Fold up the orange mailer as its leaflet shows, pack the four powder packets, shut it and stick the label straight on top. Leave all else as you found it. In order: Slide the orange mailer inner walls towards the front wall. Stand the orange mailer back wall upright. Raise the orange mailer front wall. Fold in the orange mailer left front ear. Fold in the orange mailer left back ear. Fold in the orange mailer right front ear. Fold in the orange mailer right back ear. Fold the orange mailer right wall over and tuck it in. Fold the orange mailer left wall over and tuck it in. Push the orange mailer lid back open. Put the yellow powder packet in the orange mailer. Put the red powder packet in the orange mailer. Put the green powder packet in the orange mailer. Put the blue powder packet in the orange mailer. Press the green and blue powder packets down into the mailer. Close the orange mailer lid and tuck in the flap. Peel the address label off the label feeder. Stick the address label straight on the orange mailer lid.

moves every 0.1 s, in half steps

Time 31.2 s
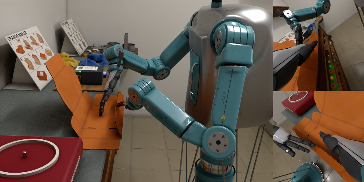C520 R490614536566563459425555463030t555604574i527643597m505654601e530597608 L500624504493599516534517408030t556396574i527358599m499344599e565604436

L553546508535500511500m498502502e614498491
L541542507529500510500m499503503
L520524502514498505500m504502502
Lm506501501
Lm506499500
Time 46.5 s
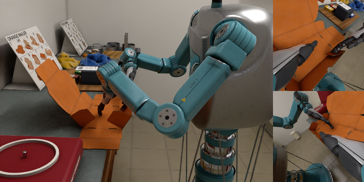C520 R511611563574545450434534433030t555604574i527644596m505654601e555599631 L491615527565563543576445465030t556396574i527355596m506347598e529594449

R500504498m501499502 Lm474497492
R479490518
R463480535 Lm474498495
R464482549500504500500
R474492554500508500500m499499501 Lm474498494
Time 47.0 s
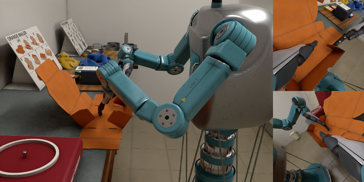C520 R506608570573545449433534434030t555604574i527644596m506653602e552597633 L490615527564563543576446465030t556396574i527355596m505347600e528594449

R492502557500514498500m499500500 Lm474498494
R502510552500516498500
R505510534
Lm474498492
R496502500502500500500 Lm475499493
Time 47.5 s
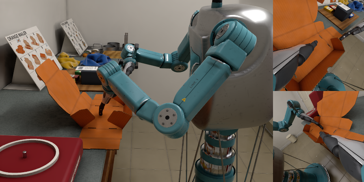C520 R506609579569545443428534440030t555604574i527644596m505654602e558595639 L491614527564563543577446465030t556396574i527355596m505346601e529594449

Lm475500494
R496502500500500500500
Lm474500495
R492498503502502500500 Lm474499494
R479472518510510497500 Lm474500495
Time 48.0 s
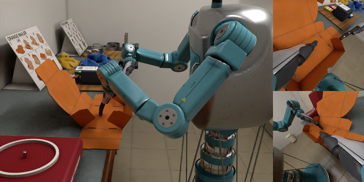C520 R506608580568546443427535441030t555604574i527644596m505654602e558594639 L490614527564563543577446465030t556396574i527355596m505346602e529594449

R461450535518518495500 Lm474499494
R431460539516510495500e442472506
R404482536510498497500e410476483
R390498531504490498500 Lm474499493
R392506526502486500500e393456468 Lm475500494
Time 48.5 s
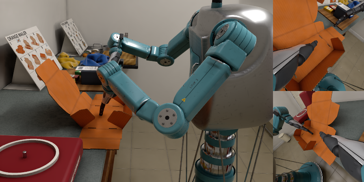C520 R485602589568549446427542446030t555604574i527644596m505654602e541587638 L490614527564563543577446465030t556396574i527355596m504346602e528594449

R401518518502490500500e405450469
R409530511 Lm475502496
R422542502502502502500 Lm475503497
R433548493502506502500 Lm475499492
R447548484500506502500
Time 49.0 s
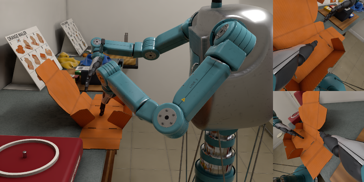C520 R464610590569549447428543446030t555604574i527644596m505654602e520577627 L490614527564563543577446465030t556396574i527355596m504348604e528594449

R458542473498504502500 Lm475498490
R473530460498502502500 Lm475498490
R485518457496500502500 Lm475498490
R500504480498494502500 Lm475499490
R513492507500490500500 Lm475499490
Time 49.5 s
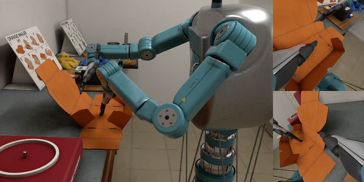C520 R461614583569549447428540443030t555604574i527644596m505654602e514575619 L490615527564563543576446465030t556396574i527355596m504347602e528594450

R518484519500486500500 Lm475499490
R519484517500482500500 Lm475499490
R519486513500482498500i500499501 Lm475499489
R523488508500486498500 Lm475498488
R526490502 Lm475498487
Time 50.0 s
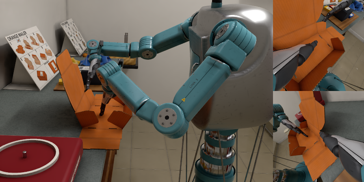C520 R468610587576549457436540434030t555604574i527644596m505654602e515575622 L490614527565563543576446465030t556396574i527355596m504346602e528594450

R532494494 Lm475497486
R533496485500502498500i500498502 Lm475498488
R531496480498504498500 Lm475498489
R526496474498504498500
R522494470 Lm475497491
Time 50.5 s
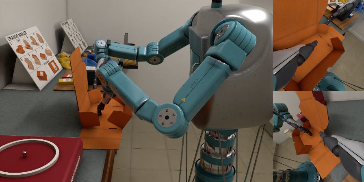C520 R476608583574549454434540436029t555604574i526643597m505654602e525583628 L491615527565563543576446465031t556396574i527355596m504346596e528594450

R517494467500502500500i501499501 Lm475497493
R511494465 Lm475498494
R505494463 Lm475498494
R499496462i502499501 Lm475498494
R495500462i502500500 Lm475498494
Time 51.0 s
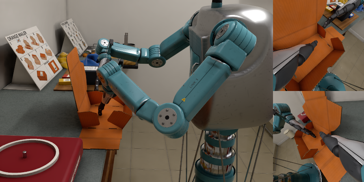C520 R479606573574549454434540437029t555604574i527642598m505654602e527586627 L491614527564563543576446465031t556396574i527355596m504345599e528594449

R491502465 Lm475499494
R487506465i500501500
R483508465i499501499 Lm475499493
R479512467
R478516470m501500499 Lm475499493
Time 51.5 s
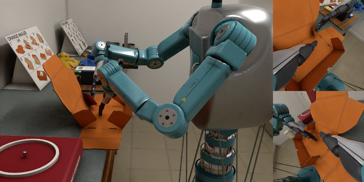C520 R476607565574549454434540437029t555604574i527643597m504653602e524586621 L491614527564563543577446465031t556396574i527355596m504345600e528594449

R476520474
R476520480 Lm475499494
R485514487
R494506498 Lm475500494
R512490519m499500500 Lm475499493
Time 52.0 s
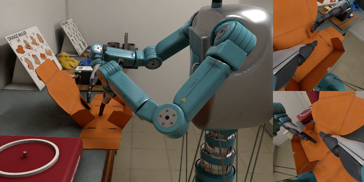C520 R473610561574549454434540436029t555604574i527643597m505653602e521586617 L491614527564563543577446465031t556396574i527355596m504345600e529594449

R525478540
R527482558 Lm475501495
R517492565500500498500m500501499e524492546 Lm475499493
R503506568m500501500
R493512565 Lm476501495
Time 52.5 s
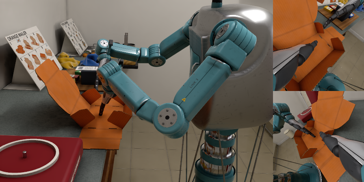C520 R478607577574549454434540437030t555604574i527643597m504654601e527585627 L491614527564563543577446465031t556396574i527355596m504345600e529594449

R491510541 Lm476501496
hold
Lm476501496
R496502500m500500499
Lm476502496
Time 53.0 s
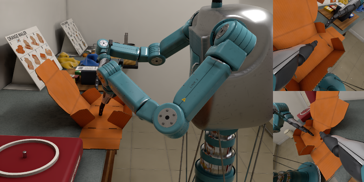C520 R478608581574549454434540437030t555604574i527643597m504653602e527584629 L490614527564563543577446465031t556396574i527355596m504346601e529594449

Rm500499500 Lm476501495
R494504500 Lm476501496
R492506501 Lm476502496
Rm500501500 Lm476501495
Rm500501500 Lm476502497
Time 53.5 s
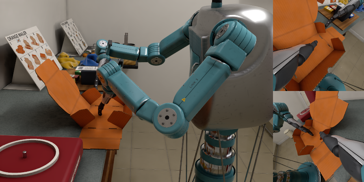C520 R477608581574549454434540437030t555604574i527643597m504654602e527584628 L490615527564563543577446465030t556396574i527355596m504346600e528594449

Lm476502498
hold
R506498506500500504500
R538482521503498518500 Lm476503500
R569474539504496530500 Lm476503500
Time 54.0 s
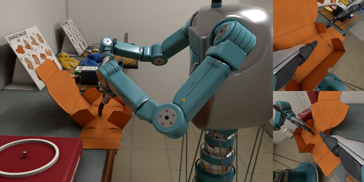C520 R483606584570556455431535437030t555604574i527643597m504654602e531585632 L490614527564563544577447465030t556396574i527355596m504347602e528594449

R584486550501492536500 Lm476503499
R580510552497486538500 Lm476502498
R572534555495482537500
R568552555493478537500
R565560557493476537500 Lm476504499
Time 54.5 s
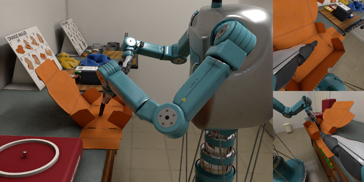C520 R503613598552576461433508426030t555604574i527643597m504654602e558586647 L490614527564563544577446465030t556396574i527355596m504346602e529594449

R560564555491476537500 Lm476505501
R550570552491476541500 Lm476504500
R533578544489476543500 Lm476502497
R506590530489478545500 Lm476505500
R483598515488480547500 Lm476502496
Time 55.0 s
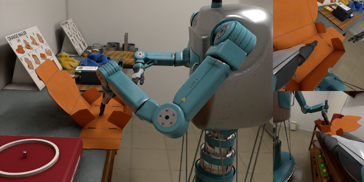C520 R511634610526588461452477415030t555604574i527643597m504654602e576590646 L490615527564563544577446465030t556396574i527355596m504347603e528594449

R471600508488480549500
R460590503489480545500 Lm476501494
R449568492492486531500 Lm476501494
R438546483493494517500 Lm476501494
R436532479495498508500 Lm477501494
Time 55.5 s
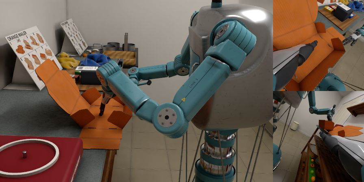C520 R498652608506588453472457414030t555604574i527643597m504654602e564598635 L490615527564563543577446465030t556396574i527355596m504347603e528594450

R442514480
R465482493 Lm477502494
R486454505 Lm477503496
R498440506
R500438500502500498500
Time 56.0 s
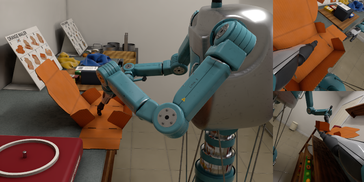C520 R492643607505589454473457414029t555604574i527643597m504654602e559598635 L490615527564563543577446465030t556396574i527355596m504347598e528594450

R498436494506500498500 Lm477502499
R497434488510500497500 Lm476502500
R499432484514502497500m500501499
R500434476514502497500 Lm476503500
R502438470514502497500m500501499 Lm477503500
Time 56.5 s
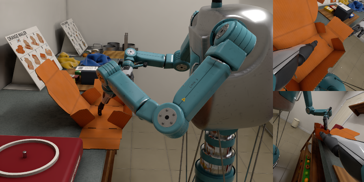C520 R493626603506593465471468410029t555604574i527643597m504653604e563594641 L490614527564563543577446465030t556396574i527355596m504346600e528594449

R501442464514502497500m501502497
R501448458514504495500
R500452452514504495500m501502497 Lm476503500
R502458448516504497500 Lm476502498
R500468452514502497500 Lm476502499
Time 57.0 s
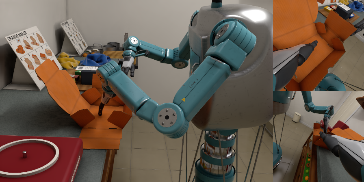C520 R494613592509597479467483407028t555604574i527643597m504651606e560591643 L490614527564564544577447465030t556396574i527355596m504346601e528594449

R500484472m501504494 Lm477503500
R497496490m501504494
Rm501504493 Lm477505501
Rm501504492 Lm477507503
R497498492502500500500m501505491 Lm477506502
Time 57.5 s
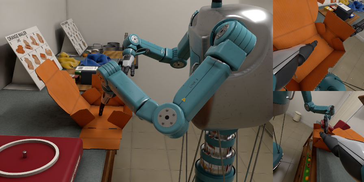C520 R494611589509598480467485407029t555604574i527643597m505653603e558591643 L490614527564564544577447465030t556396574i527355596m504347602e528594449

R500488470512502497500m501504491 Lm477504500
R502482450518504495500m501502494 Lm477503498
R501488442520506494500m500502495
R502498450516506495500m500502497 Lm477502497
R500502472 Lm477503499
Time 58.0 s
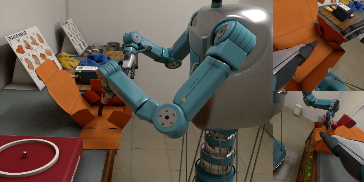C520 R496609578513599494462499407030t555604574i527643597m505655595e550591640 L490614527564564544577447465030t556396574i527355596m504346601e528594449

R496504502498500500500m500501500
R491512545486494503500m500501501
R488522579474492506500e556498526
R489540591470492506500m500500503e560504517
R491558585470494506500m500499502
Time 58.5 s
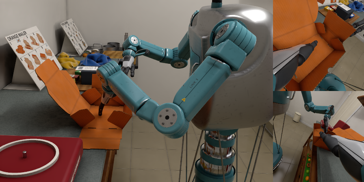C520 R494613591509597479467483407031t555604574i527643597m505656597e559591643 L490614527564564544577447465030t556396574i527355596m504346601e528594449

R488572577474494506500m500499502 Lm477504500
R495572567478494506500m500497504 L501520492
R518548547490498503500m500498504 L501502492
R539524531 L501480492
R548512522504502500500 L502456494
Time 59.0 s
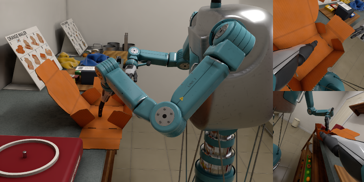C520 R498627606506593465470468410030t555604574i527643597m505654602e568592644 L490611526566562542575442467030t556396574i527355596m487348601e527593450

R548510520504502500500 L502434498
R549508516502504500500 L500412500m510499501e460462503
R544504505498504502500 L500410496498506502500m519497501e457448487
R526494478494502504500 L503430484499520516500m519497500e466452479
R507484455490502507500 L502456474502534526500
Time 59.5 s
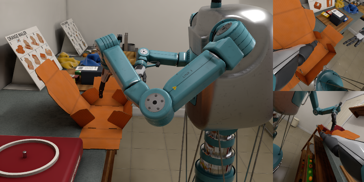C520 R508627605503593463469466411029t555604574i527643597m505654602e581591644 L491591523566566536574446461030t556396574i527355596m500347602e518583448

R496480446489502509500 L499484466503544534500m506500500
R494480446487502509500 L495500464503546536500
R496480448487502509500 L491508467501546538500
R496480448487504509500 L487508467501544538500
R494482446487502509500 L483508467503544538500
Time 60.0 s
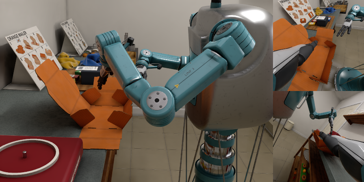C520 R506621591494588453470453417030t555604574i527643597m505654602e583596639 L488592513550586512566471431030t556396574i527355596m504347602e518580442

R494480446489502509500 L477508468503546538500
R494480448489502509500 L474506470501546536500
R494480448489502509500 L470504472501544538500
R492480448487504511500 L468502474501544538500
R494480448487504511500 L464502477503546538500
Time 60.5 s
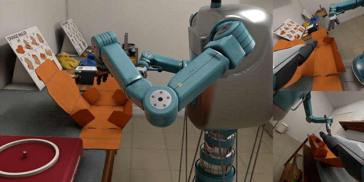C520 R504615577485582444472442423029t555604574i527643597m505654602e584601632 L479594505520598499539491408030t556396574i527355596m504347602e519578437

R494480448489502509500 L460498481503546538500
R492478448489502509500 L457496483501544538500
R492478446489502509500 L455492485501544538500
R494482454490502507500 L461492489501540534500
R498490474494502504500 L477496494502524520500
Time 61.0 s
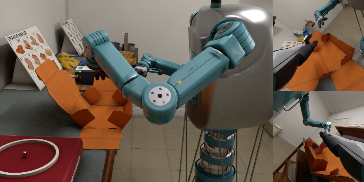C520 R502610563479575437475434429030t555604574i527643597m505654602e583605624 L467592502487599500503500400030t556396574i527355596m504347602e518575435

hold
hold
hold
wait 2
R504500500 L502500500
hold
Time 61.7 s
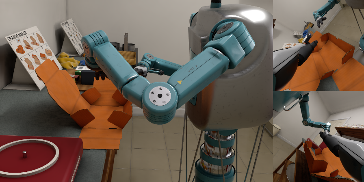C520 R502609563478575437476433430029t555604574i527643597m505654602e584605624 L467592502486599500501500400030t556396574i527355596m504347602e518575435

L502500498
hold
L500500500
hold
Lt512509505i499505506m500503503
Lt523535522i497513513m500514512
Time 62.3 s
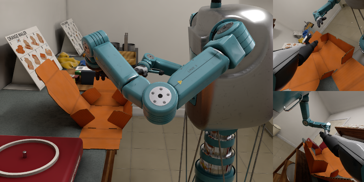C520 R503609563478575437476433430029t555604574i527643597m505654602e584605624 L467592501486599500501500400032t561400577i527358599m504349604e518575435

Lt513565540i495529524m500526518
Lt477588546i495530521m500536518
Lt446585531m500532512
Lt450557513i499514507m500521506
Lt466529499m500510502
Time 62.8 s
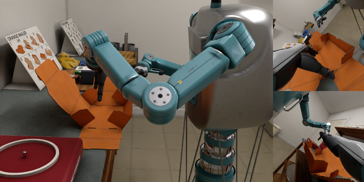C520 R503609563478575437476433430029t555604574i527643597m505654602e584605624 L467592501486599500501500400096t527504625i521392623m505391625e518575435

Lt486513497i500503501
Rt501500500 Lt491506498
Rt513490506i499495506m500497503
Rt523465522i497484516m499489510
Rt512434540i496475521m499473519
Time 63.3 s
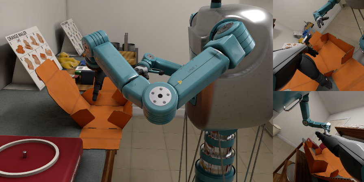C520 R503609563478575437476433430039t572586586i525634607m504647609e584605624 L467592501486599500501500400096t515512623i521394624m505393625e518575435

Rt476412545i495468521m500461519
Rt445415531m500468513
Rt446443512
Rt469470499i500495502m500491501
Rt489487497
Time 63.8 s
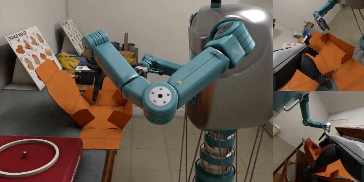C520 R503609563478575437476433430096t521491624i521606624m504609625e584605624 L467592501486599500501500400096t515512623i521394624m505393625e518575435

Rt493495498
hold
hold
hold
hold
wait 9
